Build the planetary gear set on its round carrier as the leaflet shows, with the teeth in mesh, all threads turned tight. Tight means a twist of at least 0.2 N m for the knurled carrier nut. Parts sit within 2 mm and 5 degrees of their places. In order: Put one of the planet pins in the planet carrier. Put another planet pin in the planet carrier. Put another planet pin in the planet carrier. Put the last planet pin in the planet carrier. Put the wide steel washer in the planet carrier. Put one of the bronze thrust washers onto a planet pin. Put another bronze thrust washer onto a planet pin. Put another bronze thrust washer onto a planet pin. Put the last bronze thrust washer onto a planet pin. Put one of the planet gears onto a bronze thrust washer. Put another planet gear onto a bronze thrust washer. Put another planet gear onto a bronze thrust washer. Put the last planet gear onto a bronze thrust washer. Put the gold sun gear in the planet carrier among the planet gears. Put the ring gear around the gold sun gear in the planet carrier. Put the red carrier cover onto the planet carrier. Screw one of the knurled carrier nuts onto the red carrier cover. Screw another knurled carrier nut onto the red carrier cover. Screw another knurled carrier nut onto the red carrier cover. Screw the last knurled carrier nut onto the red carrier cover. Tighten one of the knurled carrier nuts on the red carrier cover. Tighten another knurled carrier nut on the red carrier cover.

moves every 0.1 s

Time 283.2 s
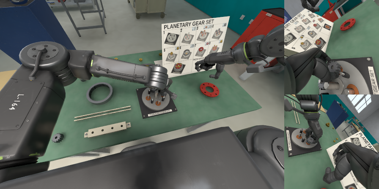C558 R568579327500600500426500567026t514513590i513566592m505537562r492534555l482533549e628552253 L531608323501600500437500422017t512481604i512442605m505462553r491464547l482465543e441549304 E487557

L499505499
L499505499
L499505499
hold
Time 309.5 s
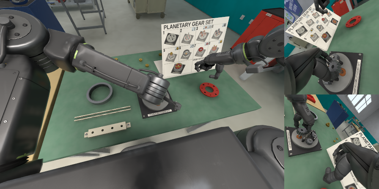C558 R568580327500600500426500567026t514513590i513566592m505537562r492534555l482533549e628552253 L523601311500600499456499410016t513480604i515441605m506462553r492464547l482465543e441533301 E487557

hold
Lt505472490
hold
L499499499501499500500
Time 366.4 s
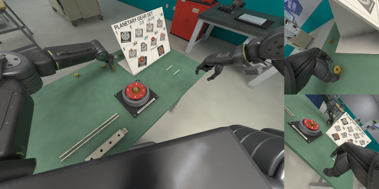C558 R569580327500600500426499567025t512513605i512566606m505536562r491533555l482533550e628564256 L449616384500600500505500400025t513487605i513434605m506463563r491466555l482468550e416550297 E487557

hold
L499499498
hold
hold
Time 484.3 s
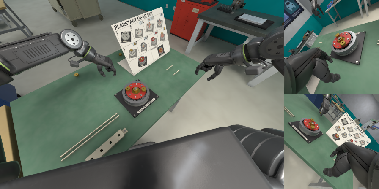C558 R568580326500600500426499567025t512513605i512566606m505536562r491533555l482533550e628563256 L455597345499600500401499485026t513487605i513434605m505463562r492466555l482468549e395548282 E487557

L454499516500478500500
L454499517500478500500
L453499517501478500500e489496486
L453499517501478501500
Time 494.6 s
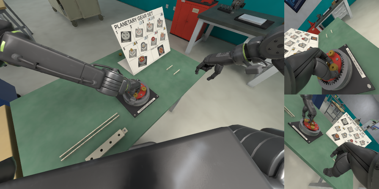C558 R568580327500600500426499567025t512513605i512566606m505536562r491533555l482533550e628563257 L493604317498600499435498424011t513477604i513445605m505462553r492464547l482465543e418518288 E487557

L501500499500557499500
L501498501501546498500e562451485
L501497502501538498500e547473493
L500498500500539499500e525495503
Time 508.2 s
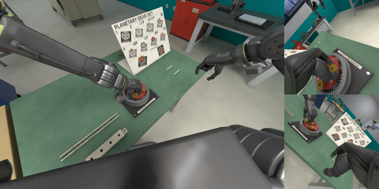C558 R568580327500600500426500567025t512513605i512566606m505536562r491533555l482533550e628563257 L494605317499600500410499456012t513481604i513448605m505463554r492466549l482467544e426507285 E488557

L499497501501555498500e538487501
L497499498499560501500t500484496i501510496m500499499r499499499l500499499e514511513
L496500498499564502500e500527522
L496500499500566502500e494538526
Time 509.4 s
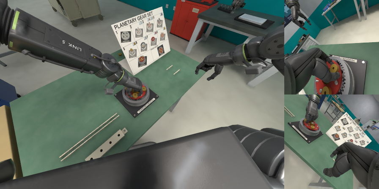C558 R568580327500600500426500567025t512513605i512566606m505536562r491533555l482533550e628563257 L494605317500600499402499481017t515484604i513446605m505463553r492466548l482466543e428509286 E487557

L498499500501433500500
L497499500501433500500t500499500i500497500m500500502r500500501l501500501
L497499500501432500500t499497500i500496500m500500505r500500503l501500503e531488496
L497499500501432500500t498499500i500498500m500501508r500500506l501501506e519504507
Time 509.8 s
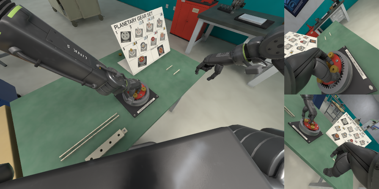C558 R568580327500600500426499567025t512513605i512566606m505536562r491533555l482533550e628563257 L494604318501600500447501415019t515484604i513442605m505463556r492466550l482466545e437500282 E487557

L496500498500432501500i500504500m500501508r500500506l500501506e508521520
L495501497499433501500i500504500e504536530
L496501496499447502500i500504500e503536528
L498500496499469502500i500504500e503524518
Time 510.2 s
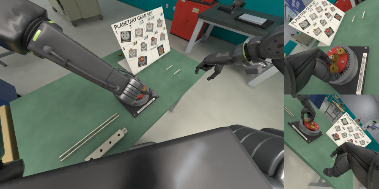C558 R568580327500600500426500567025t512513605i512566606m505536562r491533555l482533550e628563257 L493604317500600500516499401016t513484604i513446605m505464563r492466555l482467550e439510290 E487557

L499500497i500501500
Lt500495500i501505499m500500499l500500499
Lt500489499i501510497m500500497r500500498l501500498
Lt500485497i502515495
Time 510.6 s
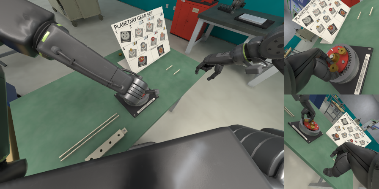C558 R568580326500600500426499567025t512513605i512566606m505536562r491533555l482533550e628563257 L493604317500600499522499402012t513480604i513446606m505464561r492466554l482467549e439512292 E487557

Lm500500497r500500497l501500498
L500499498500514500500t501487497i503517495m500500497l501500498e484506501
L500499499500536500500r500500498e454521502
L499500499500555499500m500500497r500500498l500500498
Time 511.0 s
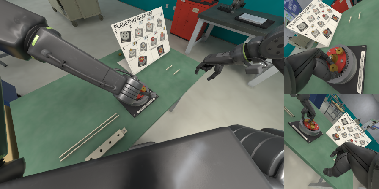C558 R568580326499600500426499567025t512513605i512566606m505536562r491533555l482533550e628563257 L493604317499600499497499400011t512479604i514447606m506464558r492466552l483467547e433515292 E487557

L499500499500564499500r500500498l500500498
L499500498500567499500e459500482
L501500497500567499500t500486496m500500498r500500498l500499498e491477481
L501500497500563499500
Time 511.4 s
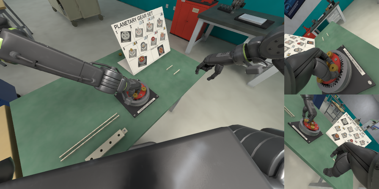C558 R568580326500600500426499567025t512513605i512566606m505536562r491533555l482533550e628563257 L493605317498600499426498433011t513479604i514447606m506463555r492466550l482467544e419516287 E487557

L500498500501557498500e561449484
L500497501501553497500t503487497m500499498r500499498l500499499e553469493
L499498499500556499500i501513495e531495505
L498499498499561501500e510516516
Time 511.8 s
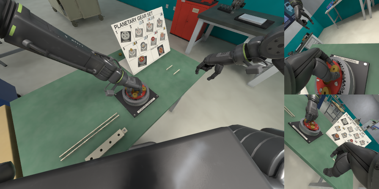C558 R568580327500600500426499567025t512513605i512566606m505536562r491533555l482533550e628563257 L494604317502600501400502495014t515483605i514450605m506463553r492466548l482466543e434504285 E487557

L497500498499564502500e498530523
L496500499500563502500t498483496i502510496r499499499l500499499e493539526
L496500500500546502500e494532520
L497500501500522501500t497487497i501510497e495519511
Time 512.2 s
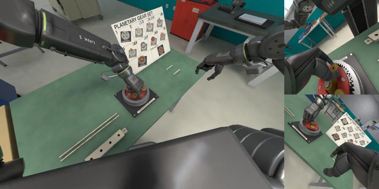C558 R568580326500600500426499567025t512513605i512566606m505536562r491533555l482533550e628563257 L493604316500600500418500558012t516480604i513447606m506462553r491465547l482465542e433515292 E487557

L498500501500488501500t499497500i500505499r501500500l500500501e482507499
L499500501500459500500t500503500i500502499r501501501e471497489
L499499501500441500500t500504500i500501499
L499499501500434499500t501504500i500500499l500501500
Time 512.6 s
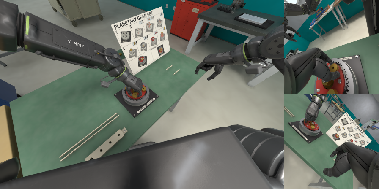C558 R568580327500600500426499567025t512513605i512566606m505536562r491533555l482533550e628563257 L493604317499600500401499516016t515482604i513445605m506463553r492466548l482465543e426514290 E487557

L499499500500433500500t501504500
L499499499501432500500i500499500
L498498499501432500500t500501500
L498498500501432500500t500498500i500499500e544474487
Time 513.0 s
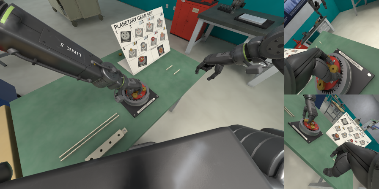C558 R568580327500600500426500567025t512513605i512566606m505536562r491533555l482533550e628563257 L494604317500600499421500439019t516485604i513445605m506463553r492466548l481466543e432503283 E487557

L497499501501432500500t498497500i500496500m500499503r499500503l500500502e540486495
L496500500501432501500t496497500i500502500m500501510r499500508l501501507e527501506
L496501499500433501500t496494500i500504500e514518519
L496501497499435501500t498499500i500504500r500500505e505532528
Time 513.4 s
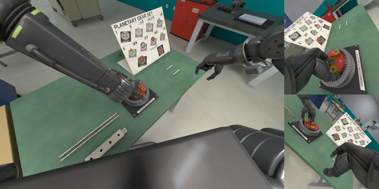C558 R568580327500600500426499567025t512513605i512566606m505536562r491533555l482533550e628563257 L493604318501600500490500400015t512483605i513446605m506464562r491466555l482467549e442502284 E487557

L496501496499453501500i500505500e502529524
L497500496500475502500t501497500i500501500e502518514
Lt501492499i501507498m500500499r500500499e503507505
Lt501486497i502512496m500500497r500500497l500500498
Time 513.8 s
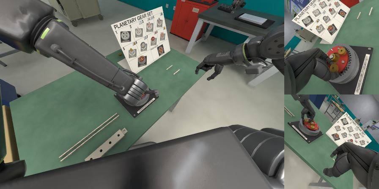C558 R568580326500600500426500567025t512513605i512566606m505536562r491533555l482533550e628563257 L492604317500600500522500402013t512480605i513446606m506463562r492466555l482467550e442509289 E487557

L499499498500499500500t502484496i503516494
Lt501486496m500500497
Lm500500497r500500498l501500498
L500499499500503500500i502515495r500500498
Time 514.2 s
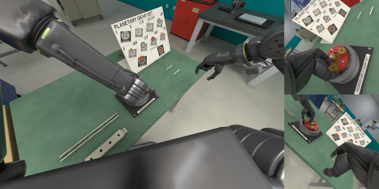C558 R568580326500600500426499567025t512513605i512566606m505536562r491533555l482533550e628563257 L492604317500600500522500402011t513479604i514446605m506463558r492466552l482467547e442509290 E487557

L500499499500521500500m500500497r500500498l501500498e470515506
L500499499500542500500r500500498l500500498e438534508
L499500499500558499500
L499500499500564499500t502487497i502516495m500500498r500500498l500500498
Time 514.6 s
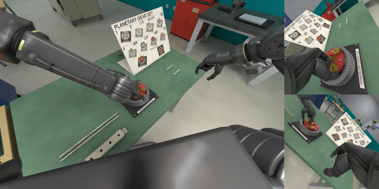C558 R568580326500600500426500567025t512513605i512566606m505536562r491533555l482533550e628563257 L493605317499600499472499404011t513479604i513446605m506463556r492466550l482467545e427517291 E487557

L500500498500566499500e465497483
L501500498500565499500e499473481
L500499498500559499500m500499498r500499499l500499499
L500498500501551498500e559453486
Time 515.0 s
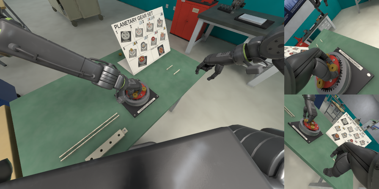C558 R568580327500600500426500567025t512513605i512566606m505536562r491533555l482533550e628563257 L494605316499600500413499450012t512479604i513447605m506463554r492466549l482466544e423510285 E488557

L500497501501547498500e549473495
L499498500500551499500e527497506
L498499498499558501500t500483496i502511496r500499499l500499499e509516515
L497500498499563502500e498529522
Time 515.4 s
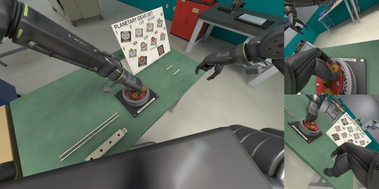C558 R568580327500600500426500567025t512513605i512566606m505536562r491533555l482533550e628563257 L494604317501600501401501513013t514482605i513449605m506462553r492465548l482465543e435505286 E487557

L497500498500564502500e493539526
L497500500500548502500e494533521
L497499501500524501500t499486496i502510496r499499499
L498500501500490501500t499495499i501505499r500499500e484508501
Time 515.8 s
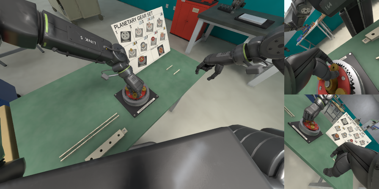C558 R568580326500600500426499567025t512513605i512566606m505536562r491533555l482533550e628563257 L493604316500600500419500559012t515479604i513446605m506462553r492464547l482465543e432516293 E487557

L499500500500461501500t500502501i500502500r500501500e472499491
L499499500500443500500t500504501i500501500r500501500
L499499500500435499500t501504500i500501499
L500498500500433499500t501504499i500500499
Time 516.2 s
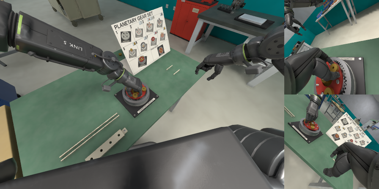C558 R568580327500600500426500567025t512513605i512566606m505536562r491533555l482533550e628563257 L493605317500600500400500497016t515483605i513445606m506462553r492465547l482465543e425512288 E487557

L499499500500432500500t500504499i500499499
L498499500500432500500t500501500i500498500
L497499500501432500500t499498500i500496500m500501503r500500501l500501501e545473486
L497499500501433500500t499497500i500496500m500500505r500501505l500502505e540485494
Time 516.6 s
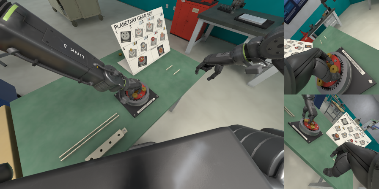C558 R568580327500600500426500567025t512513605i512566606m505536562r491533555l482533550e628563257 L494604317501600499434500425019t514484605i513443605m506463554r492465548l482465543e436501282 E487557

L496500500501433501500t498497500i499501500m499501509r500501508l501502507e528500505
L496501499500433501500t498494500i499504500r500501507e515517518
L496501497499434502500t499499500e506532528
L497501496499451502500i500505500l500500501e503530525
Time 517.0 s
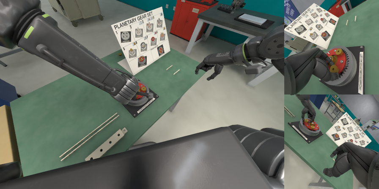C558 R568580327500600500426500567025t512513605i512566606m505536562r491533555l482533550e628563257 L493604318501600500507500400016t512483605i513445605m505464562r492466555l482467550e442504286 E487557

L498501496499473502500i501505500e503519515
Li501503500
Lt501494499i501504499
Lt501489498i501509497m500500498r500500498l500500498
